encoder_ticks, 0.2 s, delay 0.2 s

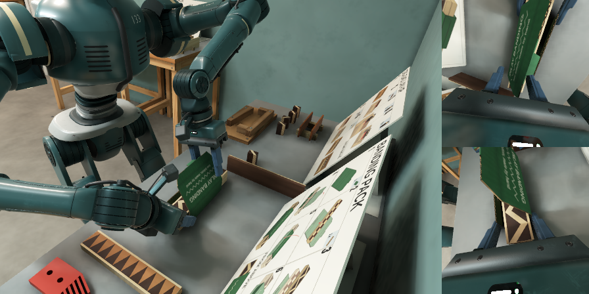R joints 56 44 -66 87 -71 69 -73, 469 -112 17, -13 71 -69, 98 19 1, 64. L joints 111 9 -119 100 -89 64 9, 453 4 75, 25 4 -97, -95 -17 -26, 48. Torso joints 384. Base. Camera 824 -413 500, -53 65 -54, 75 66 6
2684,2546,1295,3033,1244,2829,1223,64,3308,2145,693,3184,1041,2774,2154,48,384,0,0,2048

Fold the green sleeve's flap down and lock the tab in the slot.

2682,2546,1295,3034,1244,2827,1223,63,3313,2185,784,3106,1232,2880,1991,48,384,0,0,2048
